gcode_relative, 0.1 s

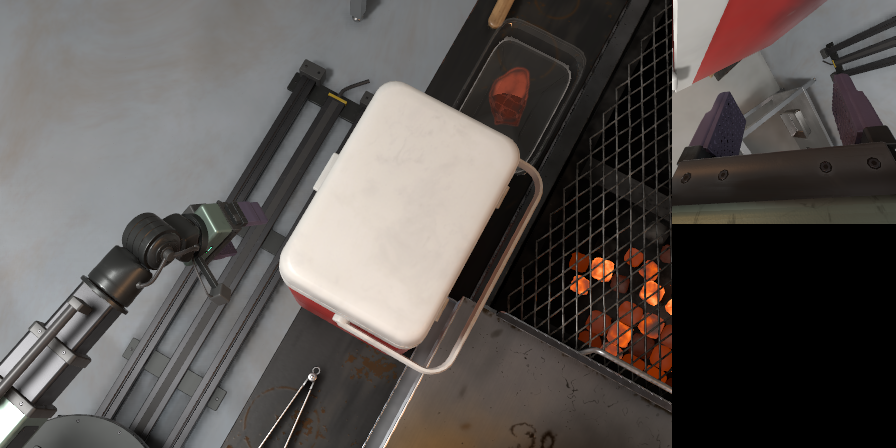R 671 -154 258, 54 -40 -74, -69 31 -66, 80. Camera 486 -445 1604, 20 12 -97, 50 -86 0

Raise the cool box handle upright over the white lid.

G91 G1 X-23.2 Y-12.2 Z-4.7 A1.7 B1.2 C1.8 S80.0
